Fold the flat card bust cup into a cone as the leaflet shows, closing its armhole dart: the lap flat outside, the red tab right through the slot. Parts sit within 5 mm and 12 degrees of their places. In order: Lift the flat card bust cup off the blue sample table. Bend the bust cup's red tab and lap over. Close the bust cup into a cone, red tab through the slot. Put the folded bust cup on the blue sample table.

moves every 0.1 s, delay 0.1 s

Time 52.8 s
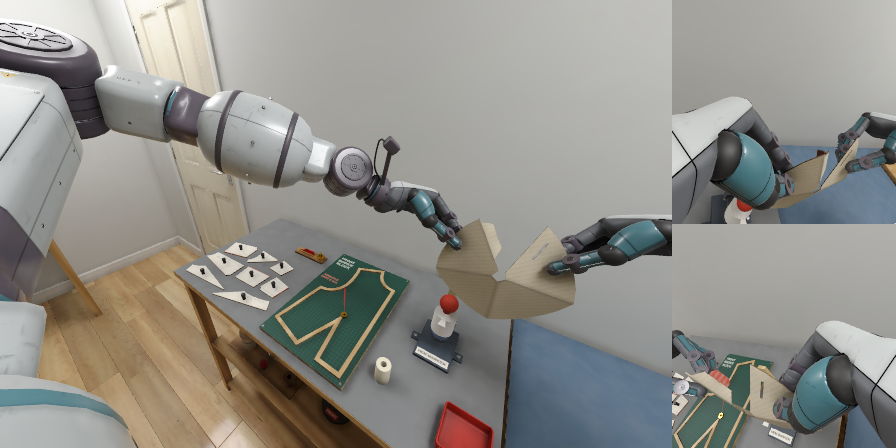C528 R592561330428565522544519588000t521548652i528565654m506564654e655549185 L559559352560554440435488425000t520453653i528437654m505434653e402495345

R495503481511516499500
R494505482511516499500
R494505483510516499500
R493505484508516500500
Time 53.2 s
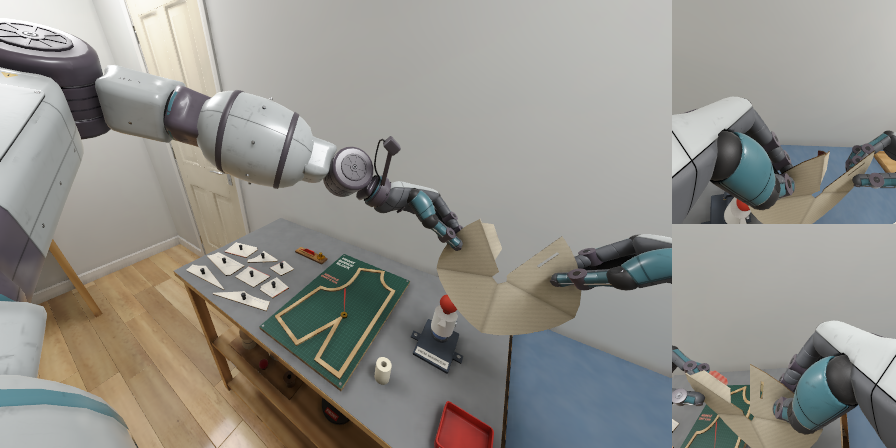C528 R590562324436560548563505577000t521548652i528564654m506565654e654551172 L559559351559554440435488425000t520453653i528437654m505434653e402495345

R492505485506517501500
R491505487504519502500
R492504490503517502500e500507507
R498501498501505500500
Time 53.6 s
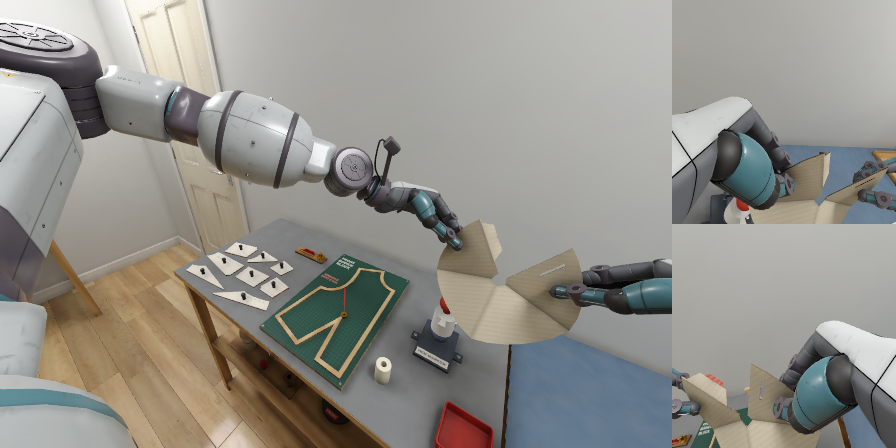C528 R587564319449554567580501560000t521548652i528564654m506565654e653555171 L559559351559554440435488425000t520453653i528437654m505434653e402495345

R506498506498492498500
R511497510496485498500 Lt503480493m501507497
R511496511497484498500
R508497507498489498500
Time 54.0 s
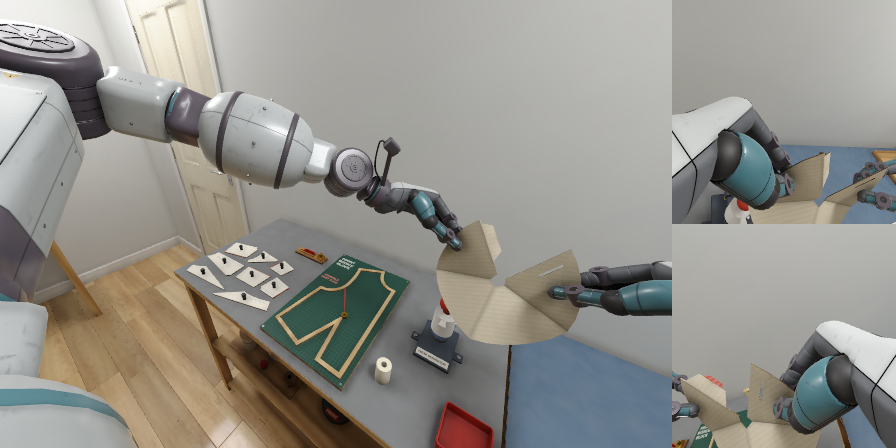C528 R588564321444557560574502567000t521548652i528564654m506565654e653553170 L559560352559554440435488425000t521453653i528437654m505434654e402495345

hold
hold
Rt501519493i501485494
R500500500
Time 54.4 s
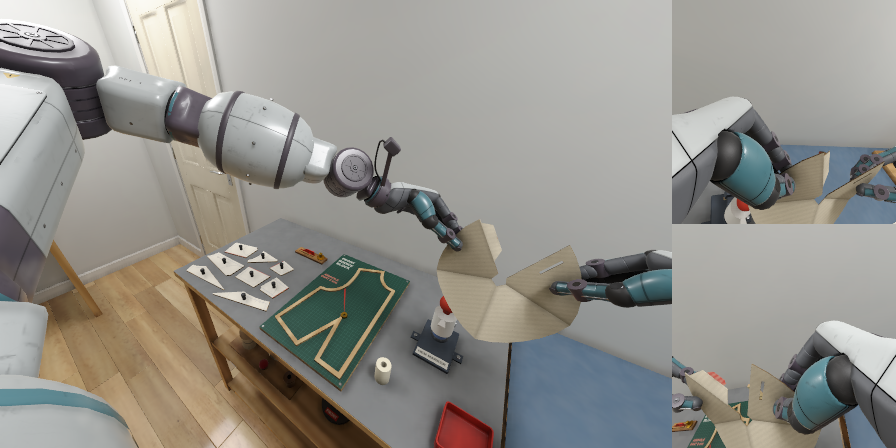C528 R589563322441558556569501572000t521548652i528564654m506565654e654552170 L559560352559554440435488425000t521453653i528437654m505435654e402495345

hold
Ri499487495m500492496
hold
R500500500500500500500
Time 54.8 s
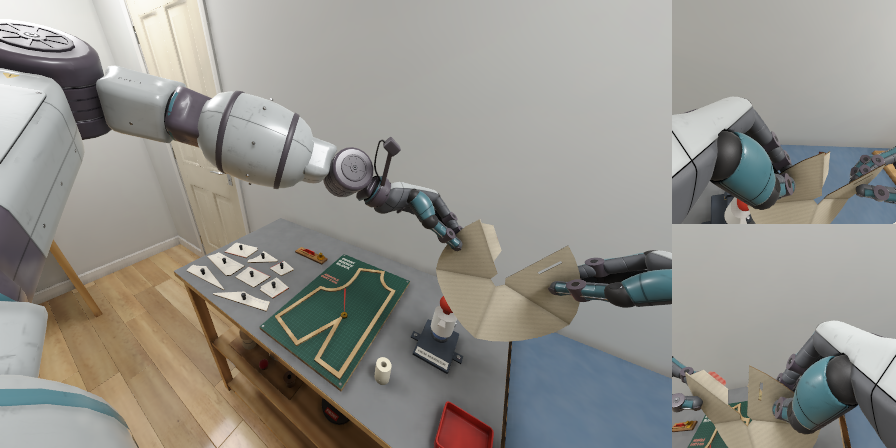C528 R589563322441558556569501572000t522548652i531564654m505565654e653552170 L559560352559554440435488425000t521453653i528437654m505435654e402495345

hold
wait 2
Ri498489495m501494497
R501499500t500509497i499495498m501497499 Lt502480493i501514495m501507496
R503499500t500499500i501500500m499500500
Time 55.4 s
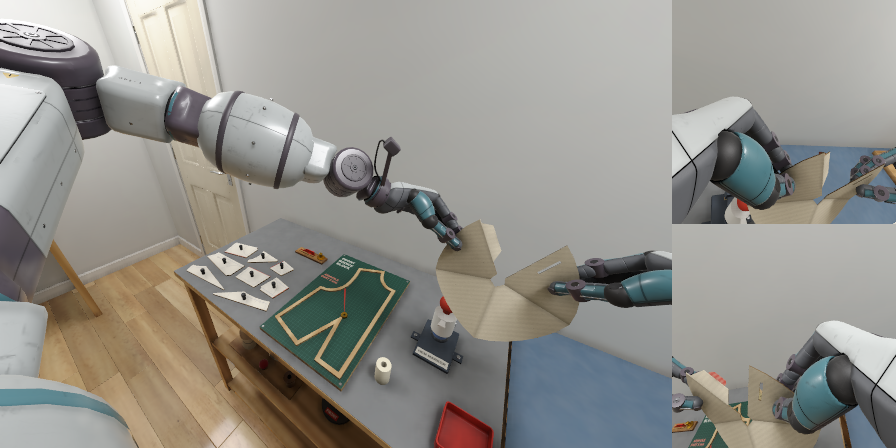C528 R588563322441558556569501572000t522548652i531564654m505565654e653552170 L559560352559554440435488425000t521453653i528437654m505435654e402495345

R503498500i501500500m500501500
Rt500499500i500501500 Li498511495
R501499500m500501500
Rt500499500i500502500m500502500
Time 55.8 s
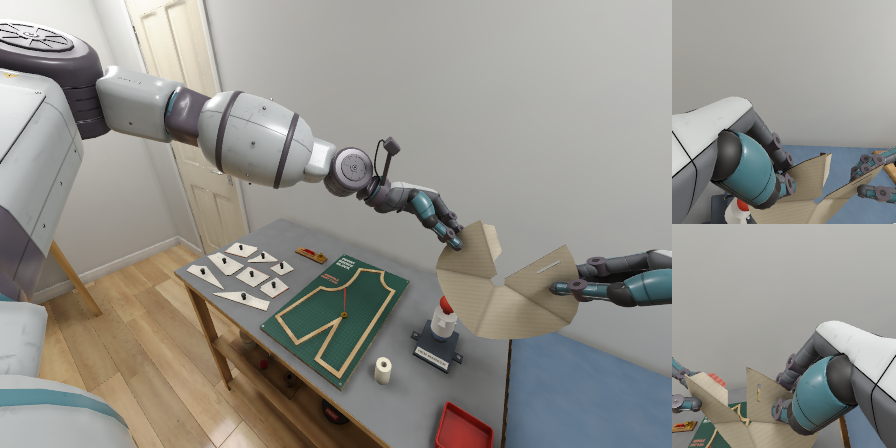C528 R589563322441558556569501572000t522545653i531565655m505567655e653552170 L559560352559554440435488425000t521453653i530437655m506435653e402495345

Rt500495500i500506500m500506500 Li499513495
Rt499490500i500515500m500510499
Rt500489500i499514500m500512499
Rt500493500i499509500m501508500
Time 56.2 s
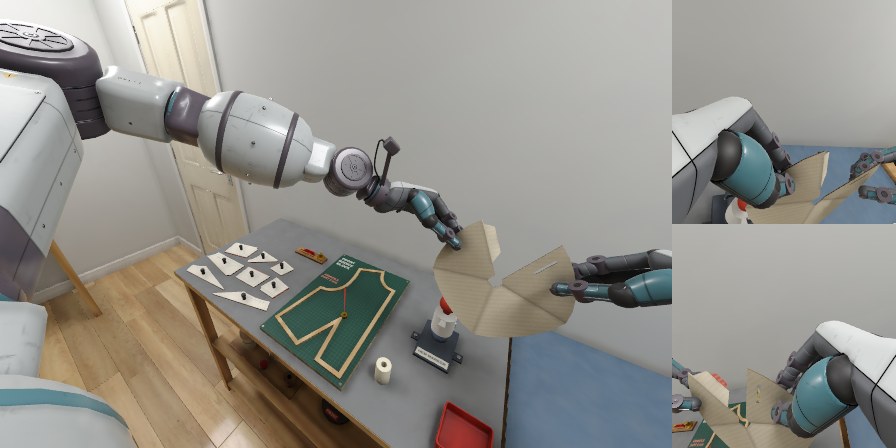C528 R589563322441558556569501572015t521539653i531575655m505574654e653552170 L559560352559554440435488425000t521452653i529437655m506435653e402495345

Rt500498501
hold
R501500499
R501499499t500501500
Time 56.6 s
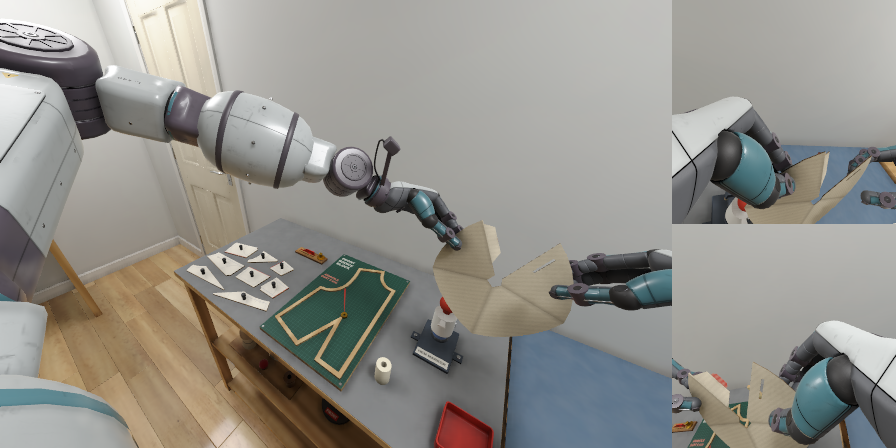C528 R589563322441558556569501572025t521535654i530580655m506580655e653552170 L559560352559554440435488425000t521452653i529437655m506435653e402495345

R503497497
R505494494
R508492492
R509491491
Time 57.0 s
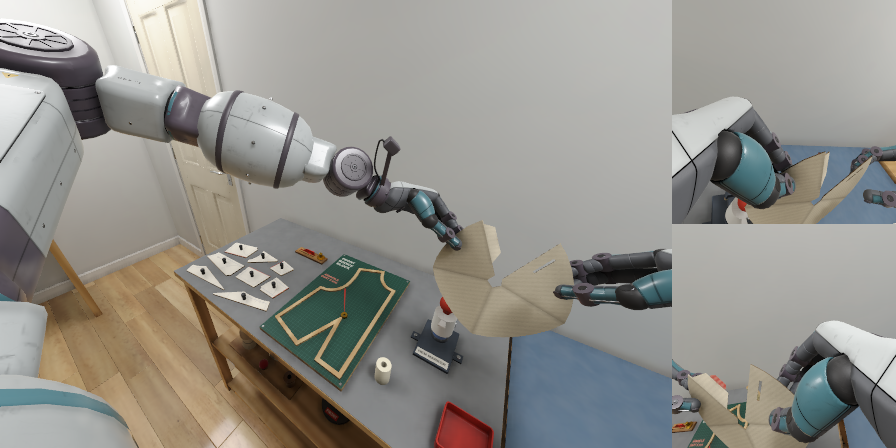C528 R591561320441558556569501572024t521536654i530580655m506580655e653551166 L559560352559554440435488425000t521452653i529437655m506435653e402495345

R510490490
R512489489
R510491491 Li500514494
hold
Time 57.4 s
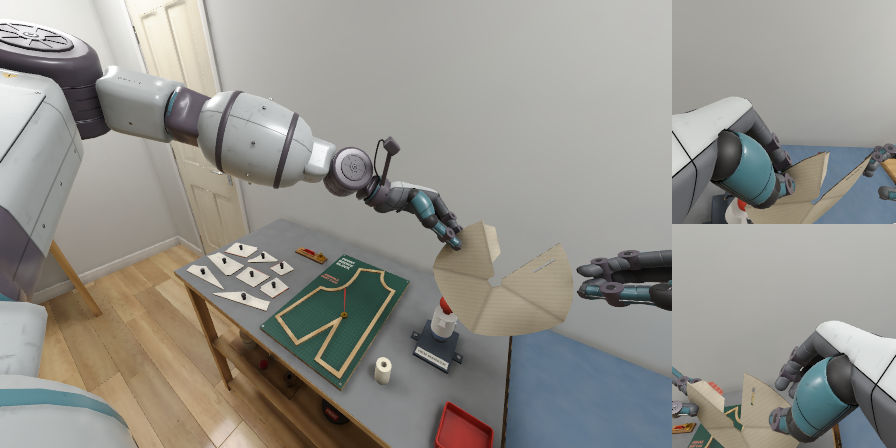C528 R595557316441558556569501572024t521536654i530580655m506580655e652549161 L559560352559554440435488425000t521452653i529437655m506435653e402495345

hold
hold
R500500501
hold
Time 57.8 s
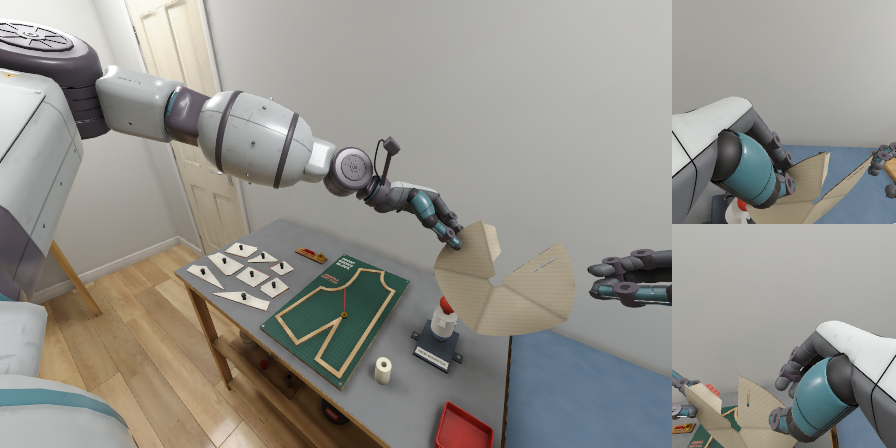C528 R596556316441558556569501572024t521536654i530580655m506580655e652549160 L559560352559554440435488425000t521453653i531437655m506435653e402495345

R505495500498498501500
R513487500495494504500
R516483506493491507500
R512485513491488509500
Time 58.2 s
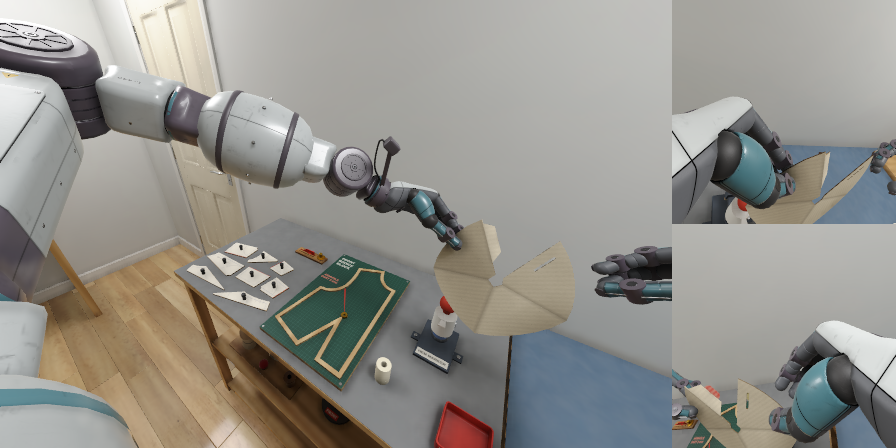C528 R599553316436558550565507575024t521536654i530580655m506580655e652547162 L559560352559554441435488425000t521453653i531437655m506435653e402495345

R506490519490487510500e506496532
R502493522490486510500e506499538
R499496524490487510500e505501542
R497497524490487510500
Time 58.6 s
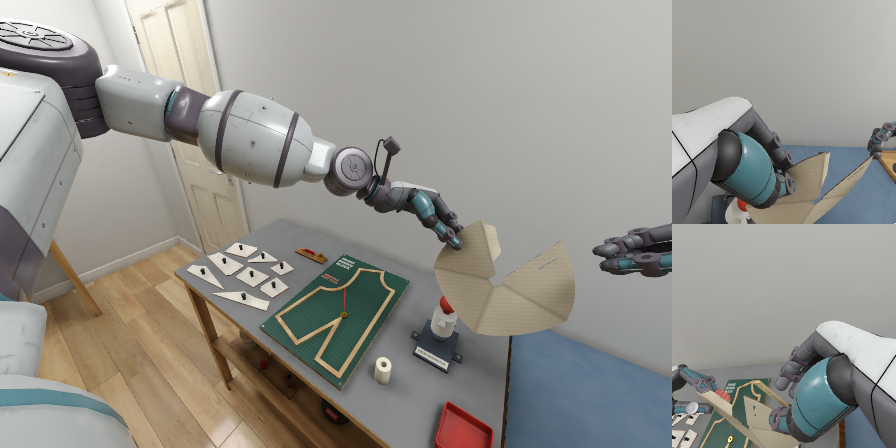C528 R600549322421554529548526584024t521536654i530580655m506580655e654546177 L559559352559554441435488425000t521453653i531437655m506435653e402494345

R495498523490487510500
R493500523490487510500
R491501524490487510500
R489502525490487510500
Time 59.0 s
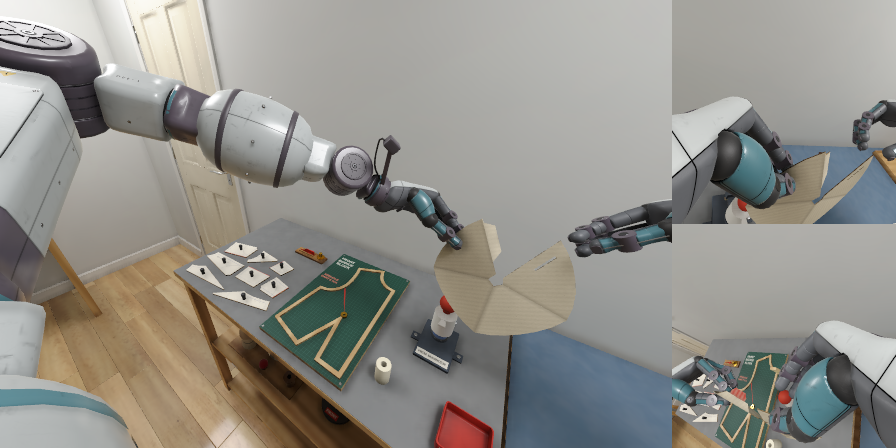C528 R597548331410544506527544586024t521536654i530580655m506580655e654548197 L559559352559554441435488425000t521453653i531437655m506435653e402494345

R485504525490487510500
R481506524490487510500e490504550
R478507519492488508500
R477506512494491506500
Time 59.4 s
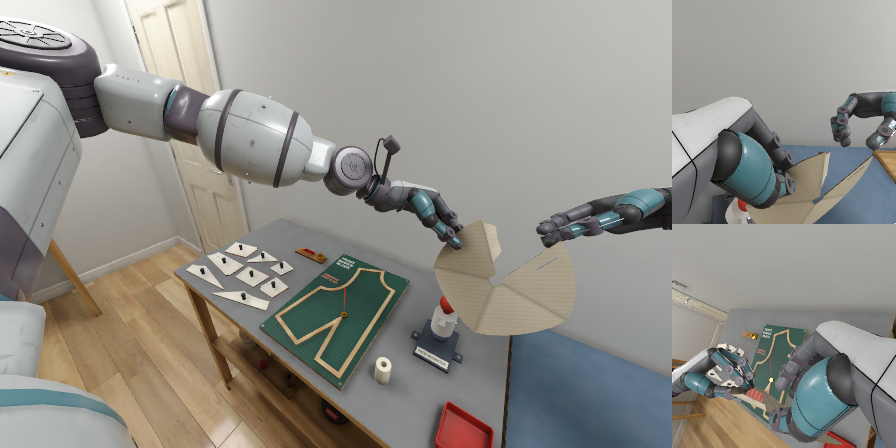C528 R591549339406530483504558581024t521536654i530580655m506580655e650550217 L559559352559554441435488425000t521453653i531437655m506435653e402494345

R482505505
R492502501499499501500
R499500499
hold
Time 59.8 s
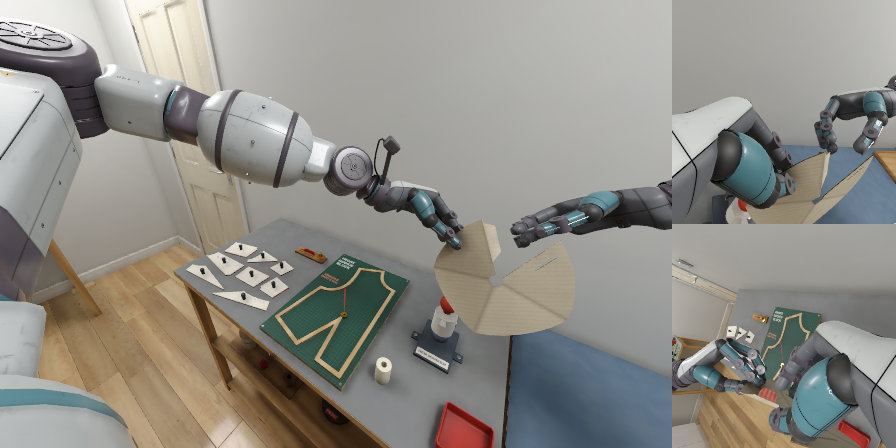C528 R585550341406526476497561579024t521536654i530580655m506580655e649552222 L559559352559554440435488425000t521453653i531437655m506435653e402494345

hold
R497506509500499500500
R492513520500498501500
R488519530500497501500 Lt503480492
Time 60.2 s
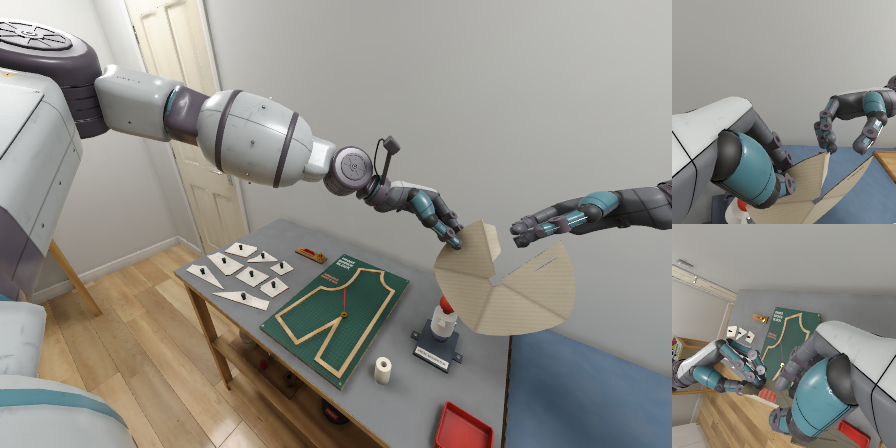C528 R584552344406525476496561579024t521536654i530580655m506580655e648553226 L559559352559554441435488425000t521453653i531437655m506435653e402494345

R487520533500497500500
R486517526500498500500
R485512514500499500500e493502515
R486506503
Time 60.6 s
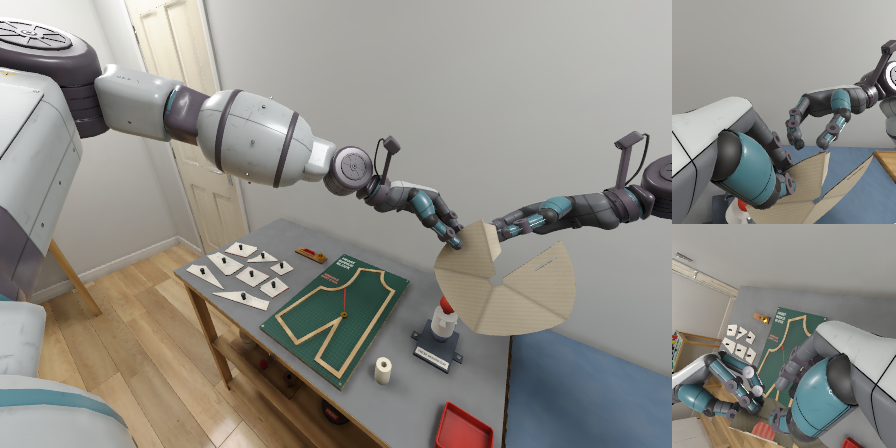C528 R579559354407524472492561579024t521536654i530580655m506580655e643556236 L559560352559554440435488425000t522453653i531437655m506435653e402494345

R489501496
R493500494
R497498495
R499498495
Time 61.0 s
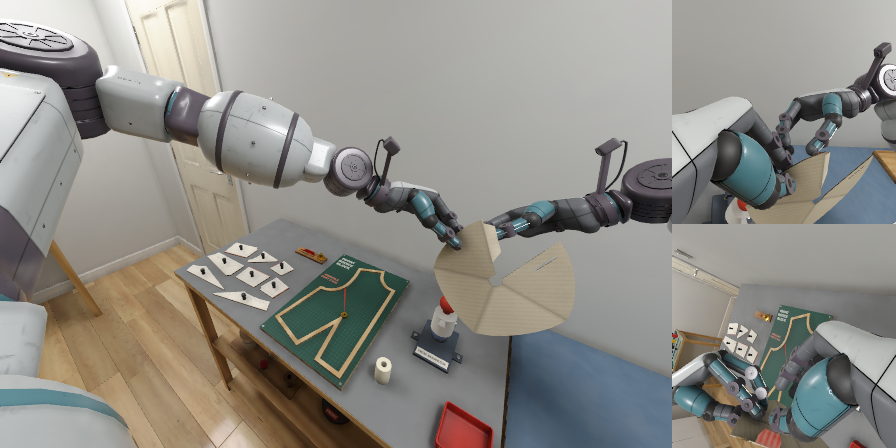C528 R575560354407525472492561579024t521536654i530580655m506580655e643556236 L559560352559554441435488425000t522453653i531437655m506435653e402495345

R500498494
R498497492
R497496492
R494497492
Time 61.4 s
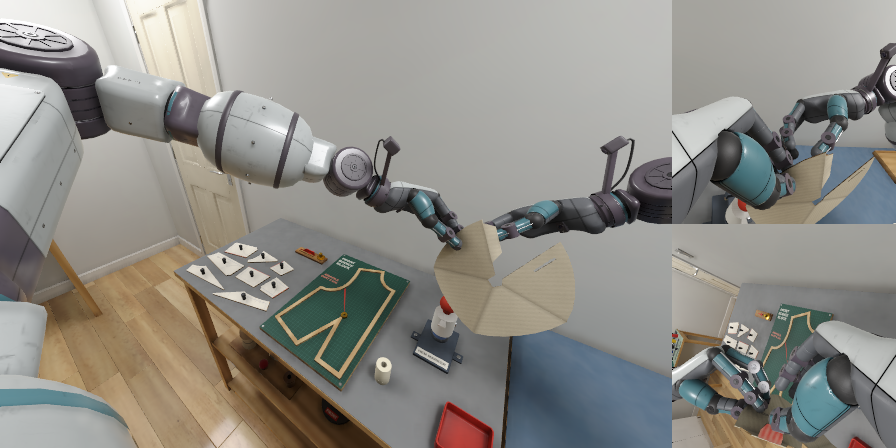C528 R574559351407525472493561579024t521536653i530580655m506580655e644556233 L559560352559554440435488425000t522453653i531437655m506435653e402495345

R493498493
R494499494
hold
R499500499
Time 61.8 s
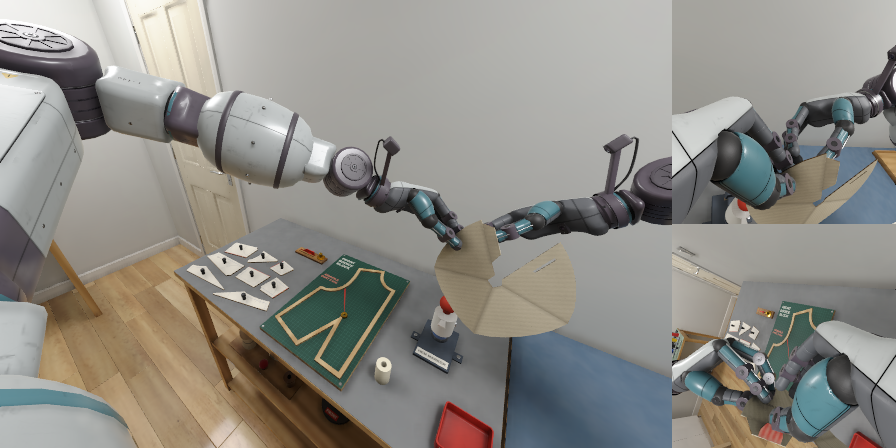C528 R572558348407525472493561579023t522537653i530580655m506580655e645556231 L559560352559554440435488425000t522453653i531438655m506435653e402495345

hold
R502501503
R506501506
R509502508
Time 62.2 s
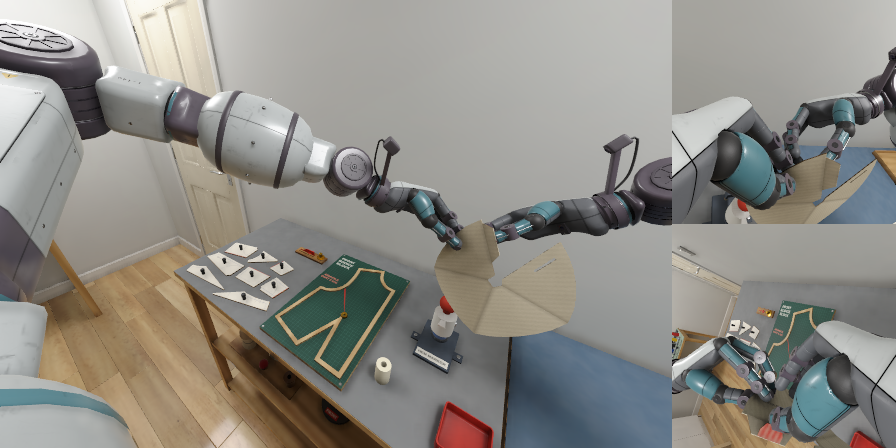C528 R572558349407525472493561579023t522536653i530580655m506580655e645557232 L559560352559554440435488425000t522453653i531437655m506435653e402495345

R511501508e498496506
R514497503
R516491495
R513486482
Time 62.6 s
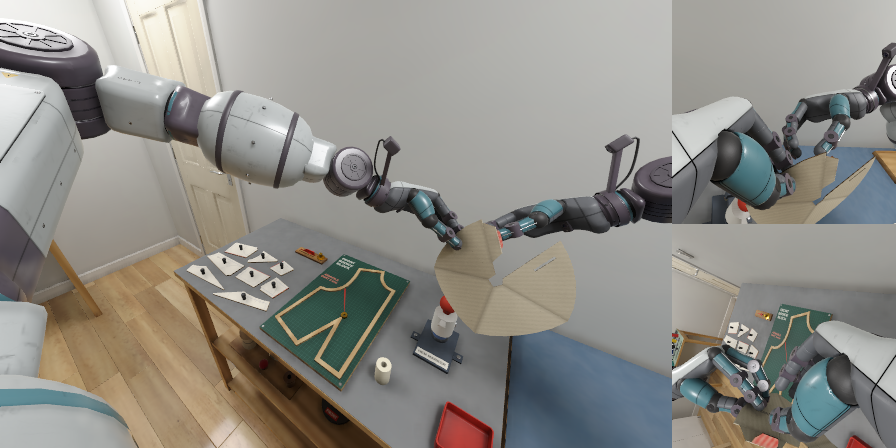C528 R578558351407525472492561579024t521536653i530580655m506580655e645555232 L559560352559554440435488425000t522453653i531437655m506435653e402495345

R507478469
R502480471
R500489484
hold
